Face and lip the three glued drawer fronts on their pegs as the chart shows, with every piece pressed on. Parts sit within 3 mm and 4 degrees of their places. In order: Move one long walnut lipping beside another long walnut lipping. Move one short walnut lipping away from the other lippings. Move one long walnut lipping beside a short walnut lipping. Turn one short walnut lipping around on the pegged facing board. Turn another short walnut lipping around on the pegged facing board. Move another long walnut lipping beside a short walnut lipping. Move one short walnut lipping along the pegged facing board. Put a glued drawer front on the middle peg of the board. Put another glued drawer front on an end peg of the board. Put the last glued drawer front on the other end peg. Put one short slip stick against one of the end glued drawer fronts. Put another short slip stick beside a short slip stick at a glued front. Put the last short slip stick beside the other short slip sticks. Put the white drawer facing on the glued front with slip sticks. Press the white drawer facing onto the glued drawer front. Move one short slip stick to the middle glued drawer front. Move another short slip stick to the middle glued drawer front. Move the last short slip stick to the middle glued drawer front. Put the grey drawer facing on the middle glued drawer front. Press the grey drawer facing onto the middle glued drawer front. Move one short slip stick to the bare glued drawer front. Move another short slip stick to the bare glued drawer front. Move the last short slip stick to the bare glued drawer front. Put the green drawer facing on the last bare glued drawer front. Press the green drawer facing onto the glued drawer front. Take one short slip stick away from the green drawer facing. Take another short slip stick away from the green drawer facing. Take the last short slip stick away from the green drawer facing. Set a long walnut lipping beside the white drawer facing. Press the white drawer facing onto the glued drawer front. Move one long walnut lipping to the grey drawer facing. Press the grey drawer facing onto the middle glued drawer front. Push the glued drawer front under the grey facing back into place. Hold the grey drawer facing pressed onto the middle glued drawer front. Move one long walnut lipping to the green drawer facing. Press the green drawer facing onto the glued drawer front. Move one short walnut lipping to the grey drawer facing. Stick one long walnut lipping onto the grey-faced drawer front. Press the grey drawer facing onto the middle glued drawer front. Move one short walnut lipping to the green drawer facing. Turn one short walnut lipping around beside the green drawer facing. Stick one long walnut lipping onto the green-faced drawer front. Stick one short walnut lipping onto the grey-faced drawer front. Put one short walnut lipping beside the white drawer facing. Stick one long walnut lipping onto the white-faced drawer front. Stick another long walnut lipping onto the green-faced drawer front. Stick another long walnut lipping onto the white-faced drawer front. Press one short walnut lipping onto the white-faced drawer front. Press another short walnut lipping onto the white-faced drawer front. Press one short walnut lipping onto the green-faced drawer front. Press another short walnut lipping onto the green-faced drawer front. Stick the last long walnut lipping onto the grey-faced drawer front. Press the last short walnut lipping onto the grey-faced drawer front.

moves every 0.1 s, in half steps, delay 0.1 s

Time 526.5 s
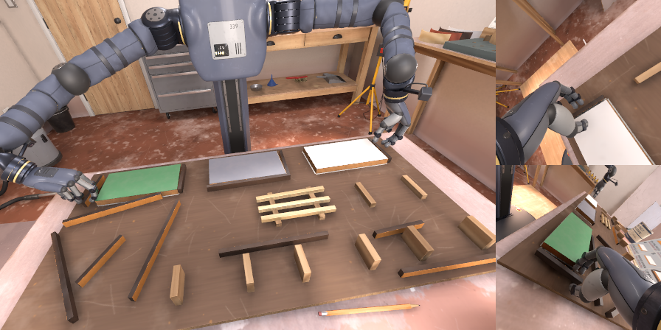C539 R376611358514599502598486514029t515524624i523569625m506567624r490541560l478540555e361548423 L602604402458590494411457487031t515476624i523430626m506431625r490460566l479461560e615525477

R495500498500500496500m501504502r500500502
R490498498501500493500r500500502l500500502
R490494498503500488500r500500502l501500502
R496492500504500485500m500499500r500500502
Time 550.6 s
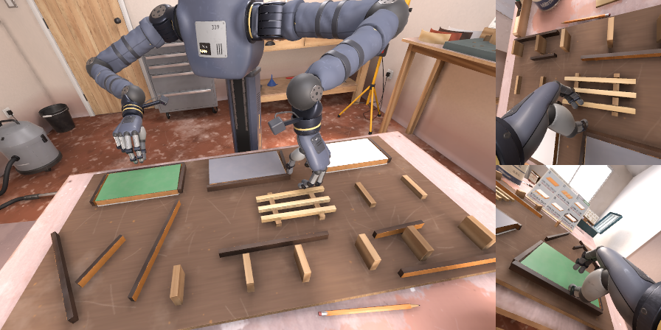C539 R410600388507590458514457411031t515524624i524570625m507570625r490540566l478539560e345558487 L527599358469590529433457561031t515476624i523430626m506431625r490460566l479461560e583523411

R502502499 L502504499 B508500541
L503502501 B511500549
R502502499 L503502501 B512501558
B514501567
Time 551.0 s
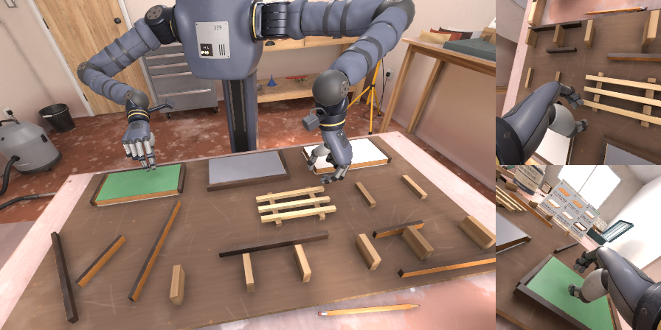C539 R424600377512590459525457413031t515524624i524570625m507570625r490540566l478539560e346558470 L544599362465590525426457552031t515476624i523430626m506431625r490460566l479461560e592523420

R504502498 B515501571
L503504501 B516501574
B516502577
B516502579
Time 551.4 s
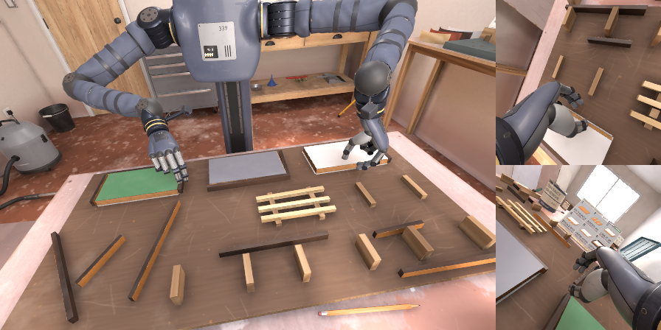C539 R451600362521590463544457421031t515524624i524570625m507570625r490540566l478539560e355558436 L571600374460590517417457535031t515476624i523430626m506431625r490460566l479461560e605523441

B516502579
B516502578
B515502575
B515502571
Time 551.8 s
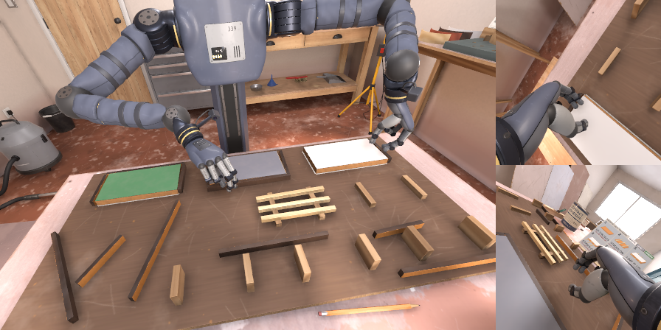C539 R484600354529591469562458434031t515524624i524570625m507570625r490540566l478539560e372558402 L598600394458590507411457513031t515476624i523430626m506431625r490460566l479461560e614523467

B514502566
B513501560
B511501553
L499500498 B509501546
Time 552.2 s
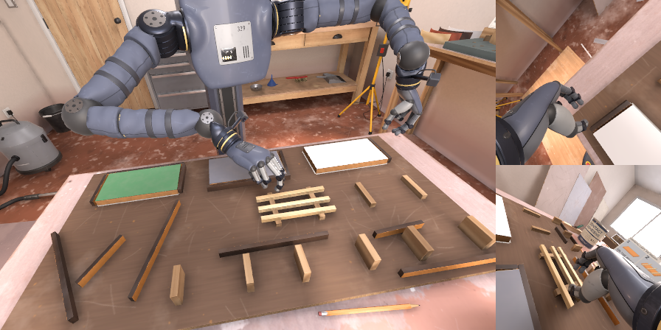C539 R511600352534591475573458447031t515524624i524570625m507570625r490540566l478539560e394558377 L615600414457590498410457496031t515476624i523430626m506431625r490460566l479461560e617523490

B507501537
B506501527
R497502499 L497502499 B504501517
R495502498 L498502496 B501501507
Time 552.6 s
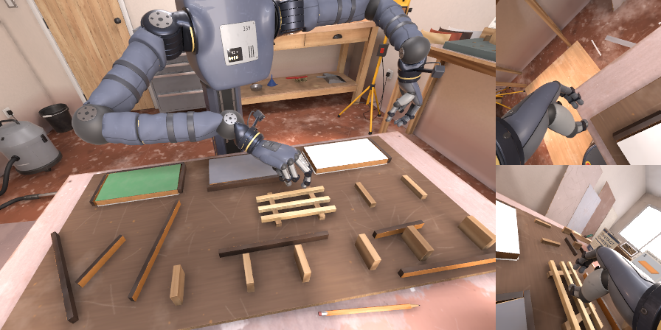C539 R525600354537591479579458455031t515524624i524570625m507570625r490540566l478539560e408558365 L622600426457590494411457487031t515476624i523430626m506431625r490460566l479461560e616523503

R496502500
hold
L498502501
hold
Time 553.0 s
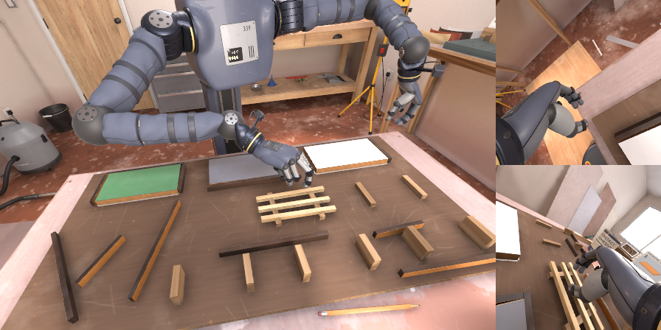C539 R525600354537590479579457455031t515524624i524570625m507570625r490540566l478539560e408558364 L622599426458590494411457486031t515476624i523430626m506431625r490460566l479461560e616523504

hold
hold
hold
R500502500504500507500 B500500500
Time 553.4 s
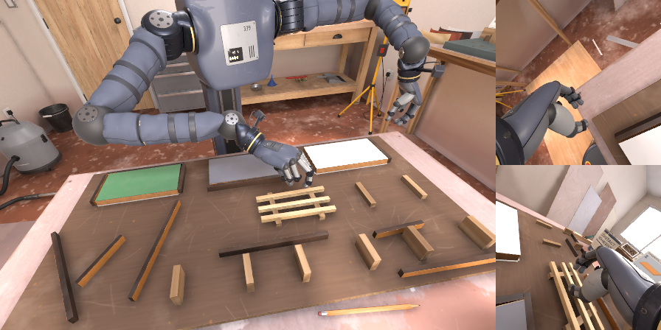C539 R526600354537590479579457455031t515524624i524570625m507570625r490540566l478539560e409558364 L622600427457590494411457486031t515476624i523430626m506431625r490460566l479461560e616523504

R502502499510500515500
R504500498512500521500
R503500496513500522500
R495500494511500523500
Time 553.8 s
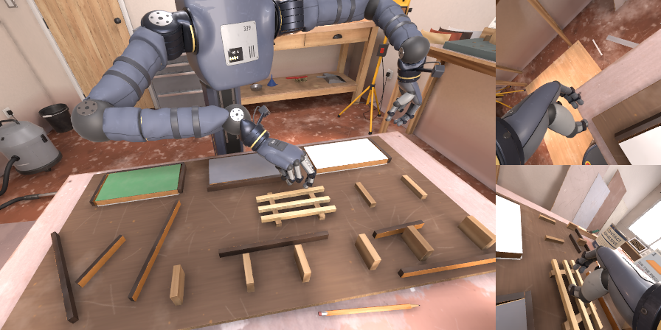C539 R526600354524596487584472452031t515524624i524570625m507570625r490540566l478539560e414553360 L622600427457590494411457486031t515476624i523430626m506431625r490460566l479461560e616523504

R482498491511500522500
R448494481509498514500
R416490470
R400488464501496502500e407456528
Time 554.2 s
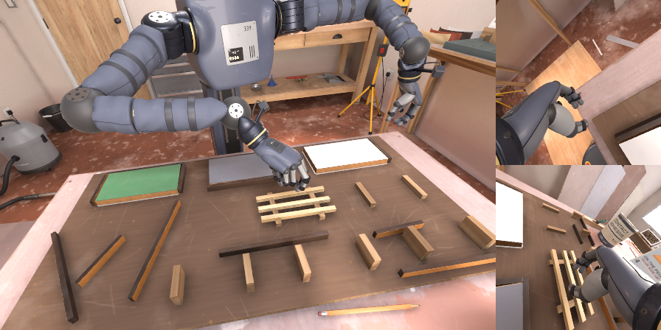C539 R518599351514599492586484452031t515524624i524570625m507570625r490540566l478539560e412547359 L623600427457590494411457486031t515476624i523430626m506431625r490460566l479461560e616523504

R398490465e406452535
R400492464500496500500
R400494464
R398498465501496502500
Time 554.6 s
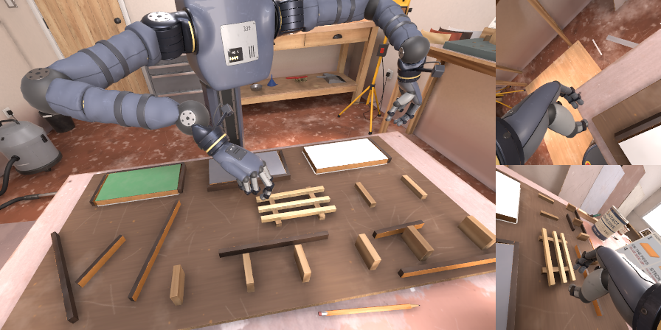C539 R496596343514599492588484454031t515524624i524570625m507570625r490540566l478539560e392538367 L622600427457590494411457486031t515476624i523430626m506431625r490460566l479461560e616523504

R398500463
R399500462500496500500
R398504465
R398506465501496502500
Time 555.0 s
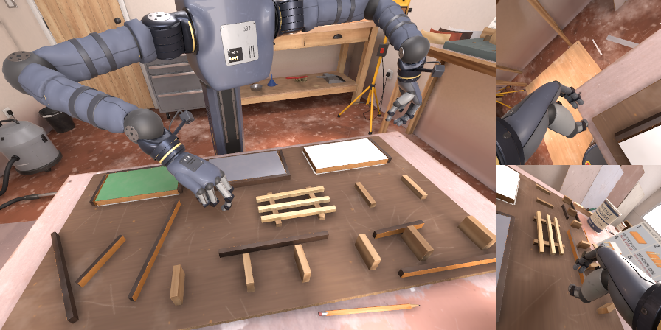C539 R473596335514599493589485457031t515524624i524570625m507570625r490540566l478539560e376532378 L622600427457590494411457486031t515476624i523430626m506431625r490460566l479461560e616523504

R400506464
R400506464502496499500
R398508465500496500500
R398510465500496500500
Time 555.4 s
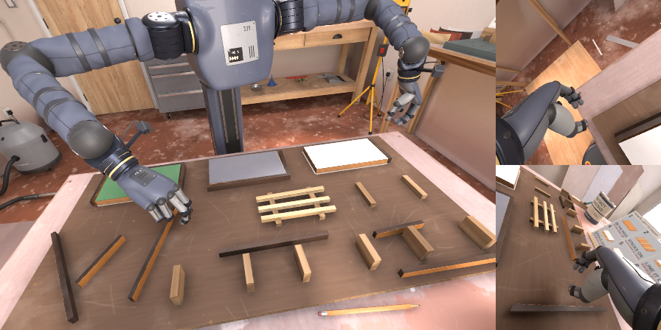C539 R451596327514599494590485458031t515524624i524570625m507570625r490540566l478539560e368528388 L622600427457590494411457486031t515476624i523430626m506431625r490460566l479461560e616523504

R400512464501496502500
R400516464501496502500
R400518464500496500500
R403518465500496500500
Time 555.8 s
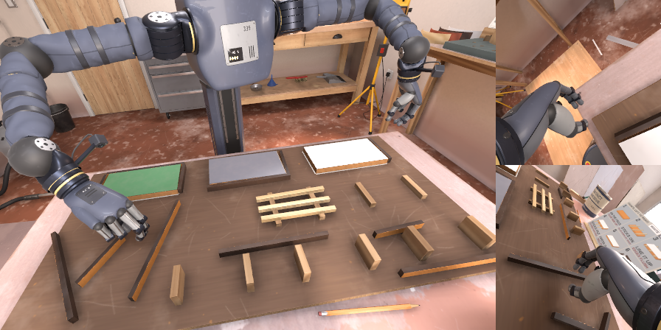C539 R429599319513599495591486461031t515524624i524570625m507570625r490540566l478539560e365527393 L622600427457590494411457486031t515476624i523430626m506431625r490460566l479461560e616523504

R410520466
R435528476
R463534487498498501500
R484524494
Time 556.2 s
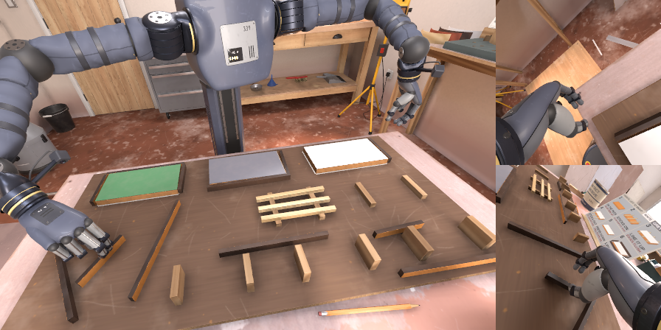C539 R412604313514599495591485462031t515524624i524570625m507570625r490540566l478539560e366528392 L622599427457590494411457486031t515476624i523430626m506431625r490460566l479461560e616523504

R495512498
R498504501501500502500
hold
hold
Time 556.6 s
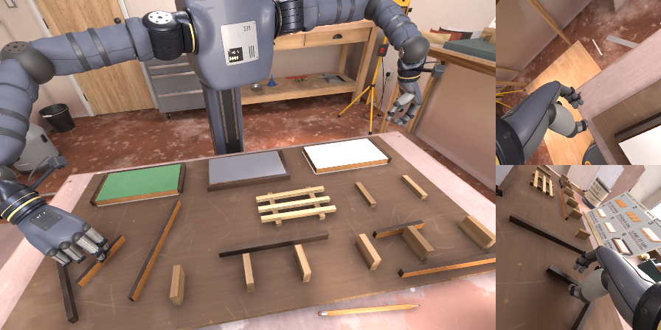C539 R411606313513599495592486463031t515524624i524570625m507570625r490540566l478539560e367529390 L622600427457590494411457486031t515476624i523430626m506431625r490460566l479461560e616523504

hold
R497512499500502500500t500504500i500496500m500495500
R497522499
R498528501500502500500t500504500i500496500m500495500
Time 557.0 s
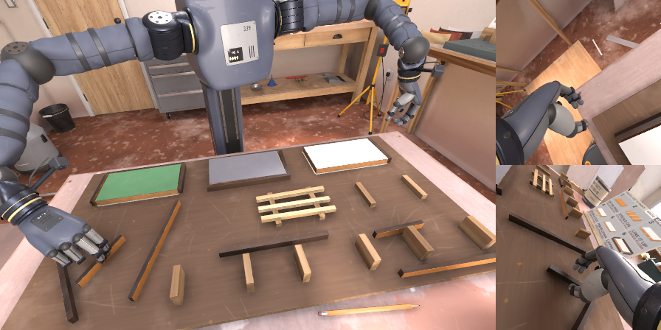C539 R410607312513599495591486462028t515526624i524568625m507568625r490540566l478539560e367529390 L622600427457590494411457486031t515476624i523430626m506431625r490460566l479461560e616523504

R498526501t500503500i500496500m500495500
Rt500503500i500496500m500495500
R500506500t500503500i500496500m500495500
Rt499503500i500495500m500495500
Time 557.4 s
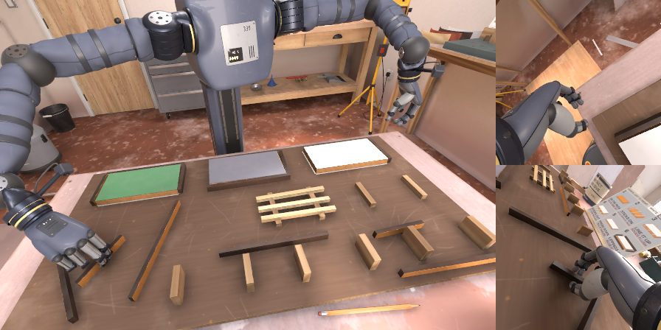C539 R410611312513599494591486461018t516530624i524563625m507562625r490540566l478539560e368530389 L622600426457590494411457486031t515476624i523430626m506431625r490460566l479461560e616523504

Rt499503500i500495500m500495500
Rt500504500i500495500
Rt500504500
Rt500504500
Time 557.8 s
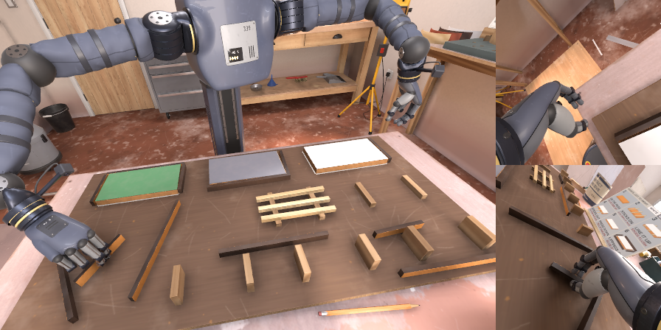C539 R410611312513599494591486461009t515533624i524557625m507557626r490540566l478539560e368530389 L622600427457590494411457486031t515476624i523430626m506431625r490460566l479461560e616523504

R500500500t500503499i499498499m500497498
R501486502t501510497i499494498m499493497r500501498l501501498
R504472507t502517493i498491496m499490495r500500497
R519474531500494500500t502519493l501500497
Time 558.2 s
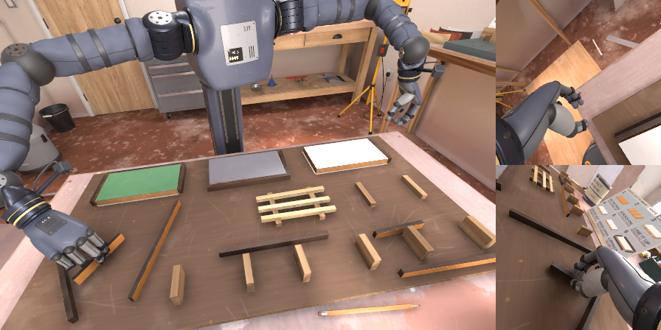C539 R410609313513599495591486461006t515535624i524556625m506556625r490540565l479539559e367529389 L622600426457590494411457486031t515476624i523430626m506431625r490460566l479461560e616523504

R537482558500488500500r500500497l501500497
R551488577500484500500t502519493i498491497m499490496r500500497
R556488588500482500500l500500498e477486544 Le503498501
R561490593502482499500i498490497r500500497l500500498
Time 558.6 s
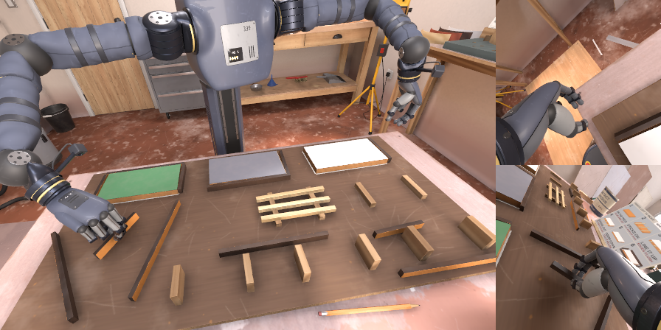C539 R419605326513599496594487470005t515536624i523556625m506555625r490540561l479540555e363525396 L622600427457590494411457486031t515476624i523430626m506431625r490460566l479461560e616523504

R561494593501482497500
R559500594500480500500t501517494i499491497m500492496r500501497l500501498
R561502593500480500500t501515495i499492497l500501498
R561502593502482499500t501514495i499493497m500493496r500501498
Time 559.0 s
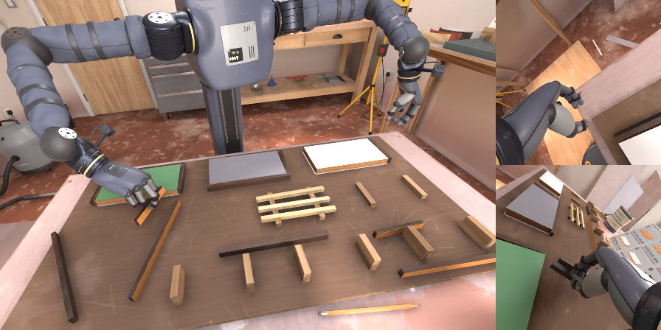C539 R432603347513599497598487484005t515535624i524555625m506555625r490541558l479540553e360523404 L622599427457590494411457486031t515476624i523430626m506431625r490460566l479461560e616523504

R559502594502482499500t501513496i499494498m499494497r500501498l500501498
R559504594502482499500t501512496i499495498
R558508592502482499500t501511496r500501499l500501499
R554518583500482500500m500494497r500502499
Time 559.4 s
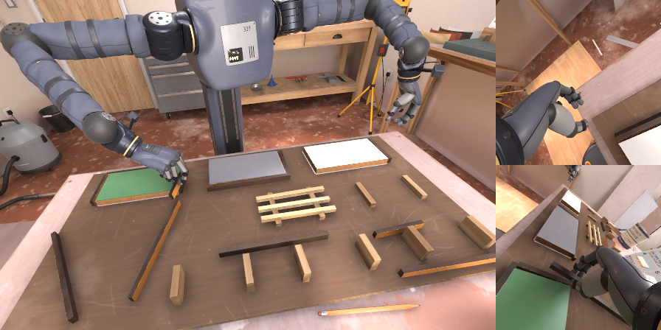C539 R445603367514599500599486497006t515535624i524555625m506555625r490542556l478541551e359521406 L622600427457590494411457486031t515476624i523430626m506431625r490460566l479461560e616523504

R547528568500486500500
R530534543501492497500t501514496i498494498m500493497
R513534522501496497500t501516495i498493497
R504524507500498500500m499492496
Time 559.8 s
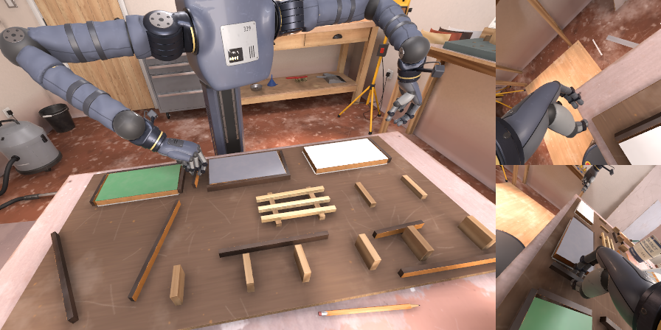C539 R454609380514599501599486506006t515535624i524555625m507555625r490543556l478542551e361523401 L622600427457590494411457486031t515476624i523430626m506431625r490460566l479461560e616523504

R501510502i499492497
Rt501515495
hold
hold
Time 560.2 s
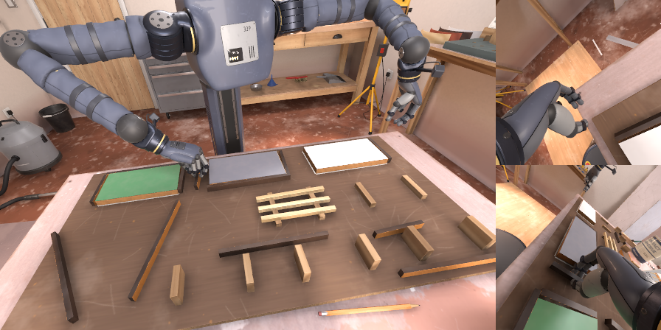C539 R454611381514599501599486506005t515535624i524555625m506555625r490543556l478542551e362524399 L622600427457590494411457486031t515476624i523430626m506431625r490460566l479461560e616523504

Rt500507498i499497499m500496498
Rt500501500i499500500m500499500
Rt500499500i500502500m500502500
Rt500498500i500503500m500503500
Rt500497500i500504500m500504500
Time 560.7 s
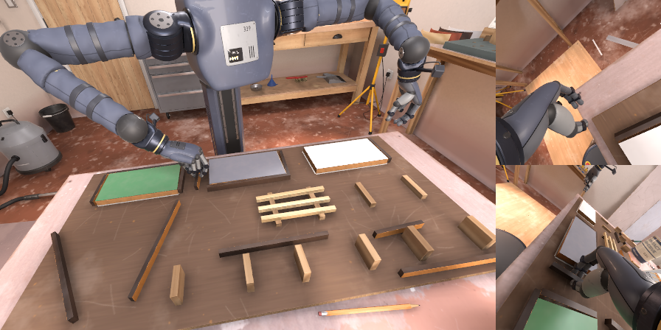C539 R454611381514599501599486506008t515534624i524556625m506556626r490543556l478542551e362524399 L622600427457590494411457486031t515476624i523430626m506431625r490460566l479461560e616523504

R500504500t500492500i500509500m500510500r500499502l500499501
Rt500491500i500511500m500512500r500496503l501497503
Rr500499505l501498505
Rr500499504
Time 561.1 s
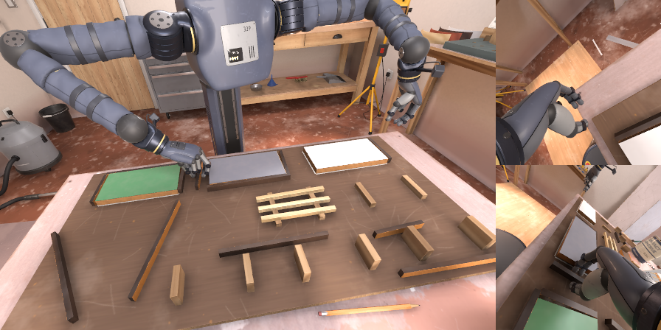C539 R454611381514599501599486506023t515527624i524565625m506564625r490542557l478540552e362524399 L622600427457590494411457486031t515476624i523430626m506431625r490460566l479461560e616523504

Rm500504500r499501505l500500503
Rr500499505l500501503
Rl500500503
R498500501m500504501r500500502
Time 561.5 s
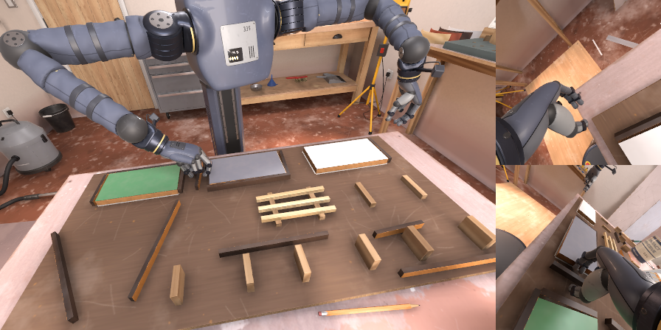C539 R454611381514599501599486506031t514524624i524569625m506568625r490541563l478539557e362524399 L622600427457590494411457486031t515476624i523430626m506431625r490460566l479461560e616523504

R493498499500500496500r500500501
R491494500501500488500l501500501
R493490499501500484500m500499500
R496492500501500484500m500498500
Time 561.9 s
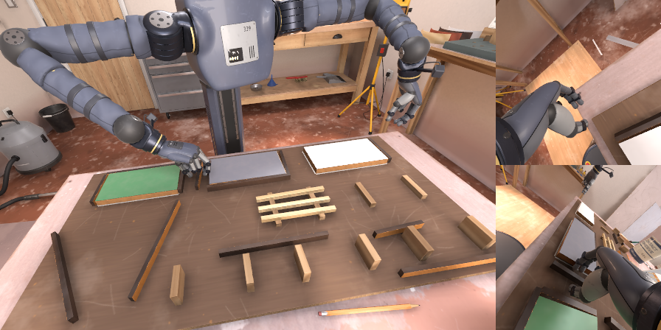C539 R453610381520598501598480506033t514523624i524569625m506572626r490540566l479539559e361523402 L622600427457590494411457486031t515476624i523430626m506431625r490460566l479461560e616523504

R498498501500500487500
R500502500501500488500
R501504497501500488500
R499506498501500488500
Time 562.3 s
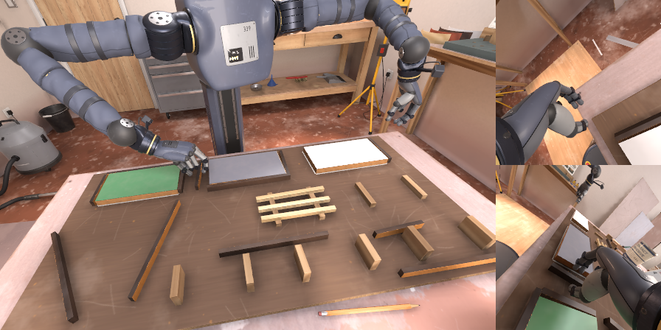C539 R453608381528596502596471506032t514523624i524569625m506570625r490540566l479539559e360523404 L622600427457590494411457486031t515476624i523430626m506431625r490460566l479461560e616523504

R500506500501500488500
R501506502501500488500
R501504502501500488500
R500504500501500488500e495512512 Le502500504
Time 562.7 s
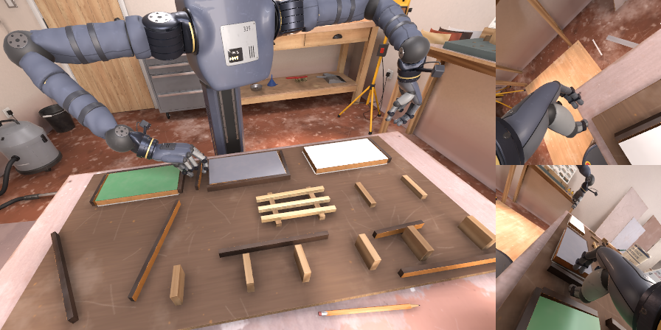C539 R453609381537593503593463506032t514523624i524569625m506570625r490540566l479539559e360525404 L622600427457590494411457486031t515476624i523430626m506431625r490460566l479461560e616523504

R499506498498500487500e493520517 Le501500502
R500506500498500487500
R501506502501500488500
R504504500502500490500
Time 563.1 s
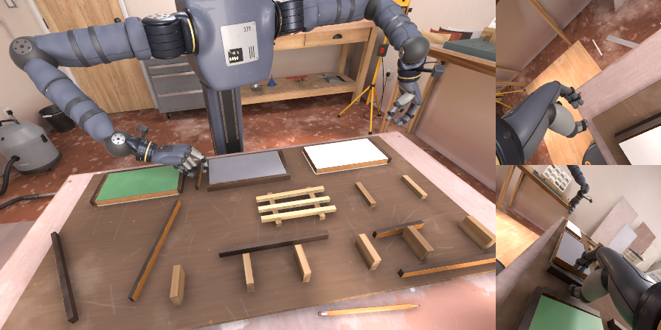C539 R454609381545589502589455506032t514523624i524569625m506570625r490540566l479539559e359529406 L622600427457590494411457486031t515476624i523430626m506431625r490460566l479461560e616523504

R512504501
R514504502
R514502502
R512502501
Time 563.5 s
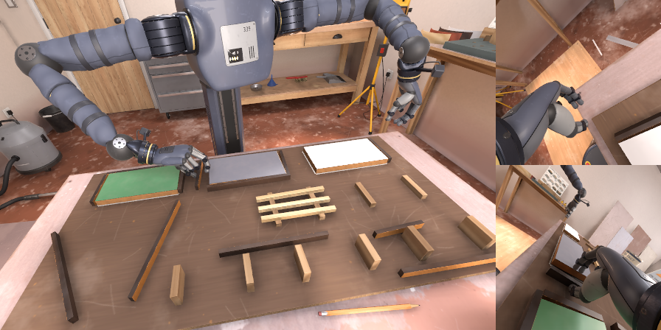C539 R456609381549587503587451506032t514523624i524569625m506570625r490540566l479539559e359532407 L622599427457590494411457486031t515476624i523430626m506431625r490460566l479461560e616523504

hold
R503502501
hold
hold
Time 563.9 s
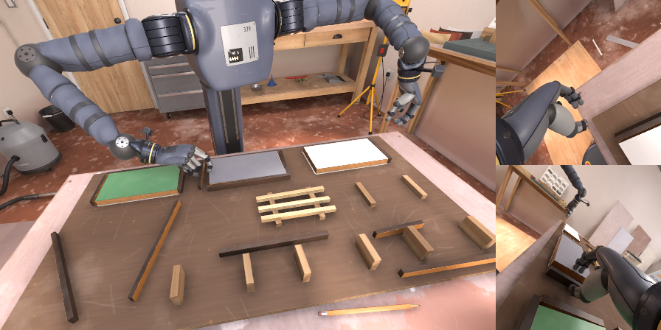C539 R457609381549587503587451505032t514523624i524569625m506570625r490540566l479539559e359532406 L622600427457590494411457486031t515476624i523430626m506431625r490460566l479461560e616523504

hold
hold
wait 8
R499504498500498500500 L480500496499508498500
R497506499500494500500 L458496492501518497500
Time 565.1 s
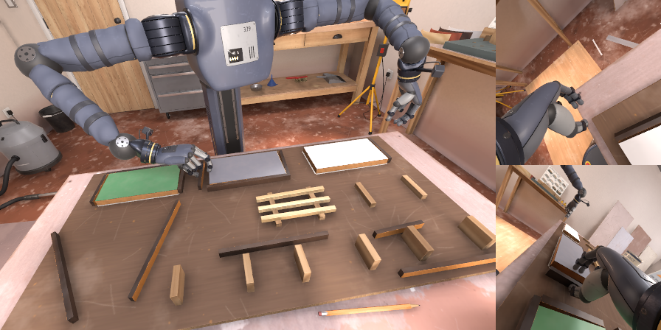C539 R457609381549587503587451505032t514523624i524569625m506570625r490540566l479539559e359532406 L622600427457590494411457486031t515476624i523430626m506431625r490460566l479461560e616523504

R495506498500494500500 L438494488500528496500
R493506499500494500500 L425492483500534496500
R496506500500490500500 L419490484500536496500
R498506501500488500500 L419490484500538496500
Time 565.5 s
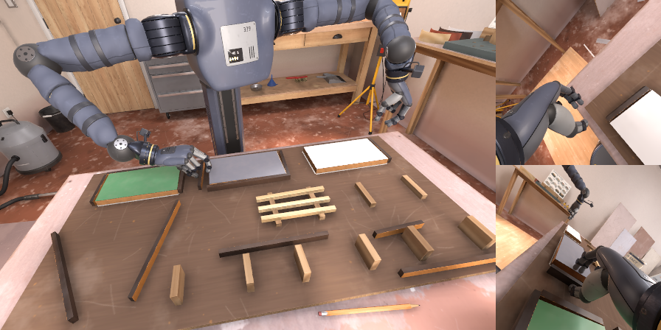C539 R456610381549587505587451509032t514523624i524569625m506570625r490540566l479539559e360532405 L610598424460592502409460503031t515476624i523430626m506431625r490460566l479461560e617522502

R500504500500486500500 L418492482500538496500e504486467
R500504500500484500500 L418492482497538495500e502484463
R500504500500484500500e509494478 L416492483497536495500e503486456
R501504502500486500500 L417494485498536496500e501488451
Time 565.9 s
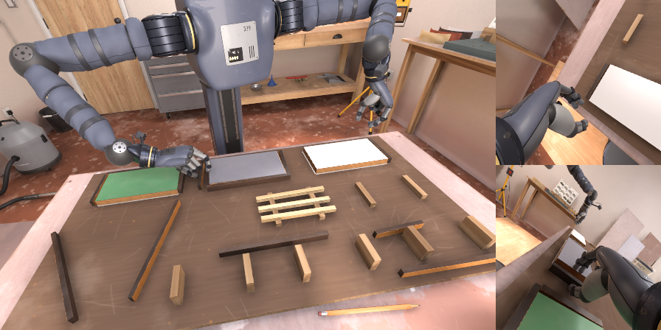C539 R456610381548587510585451518031t515524624i524569625m506570625r490540566l479539559e361531401 L592596421466593512412464530031t515476624i523430626m506431625r490460566l479461560e617520495

R501504502500486500500 L417496485498538496500
R500504500500484500500 L417500485496538497500
R500504500500484500500 L416500483496536497500
R501504502500484500500t501499501 L417500485496536497500
